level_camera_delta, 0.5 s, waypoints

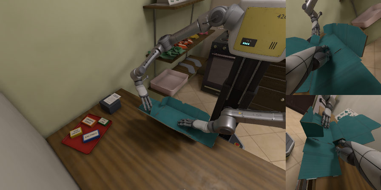R -30 713 772, 2 100 -7, 35 -8 -94, 40, tips 30 104 101, 28 155 105, 5 165 110, -19 156 105. L 283 765 526, -12 99 8, 77 14 -62, 37, tips 31 -107 97, 29 -155 105, 5 -165 110, -19 -156 105. Base. Camera 1599, -4 63 77, 100 7 0

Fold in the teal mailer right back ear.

R557513458508479503501t499500501i501500500r500501499 L505511497496500493485t500502502i500500500m502525521r500500500 B500500500
